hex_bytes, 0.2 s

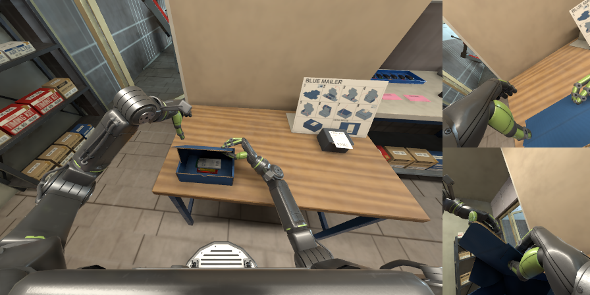R 13 462 390, -98 13 15, 2 -69 73, 2, tips 15 28 123, 21 45 124, 5 45 123, -12 45 121, -27 55 108. L -132 361 411, 15 98 16, -11 18 -98, 86, tips 15 4 124, 21 -97 125, 4 -98 125, -12 -98 122, -28 -97 106. Base. Head 0 50. Camera 624, 0 77 64, 100 0 0

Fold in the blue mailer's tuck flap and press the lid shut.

8008007FC800800800FFF800800800800800800800800800800800800800800800AA27F784B7B76B07E81A0800800800800800800800800800800800800800800800800800800800800
